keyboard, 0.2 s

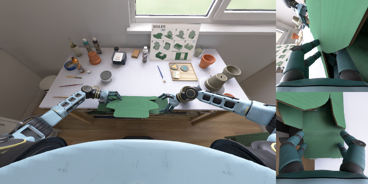R 177 619 262, -57 82 4, 3 -2 100, 90, tips 19 -53 132, 19 54 131, -19 53 131, -19 -53 131. L -132 603 294, 93 35 -7, -33 77 -55, 0, tips 19 1 129, 19 -12 129, -19 -8 129, -19 5 130. Base. Head 1 59. Camera 1395, 0 86 51, 100 0 0

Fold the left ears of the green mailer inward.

-
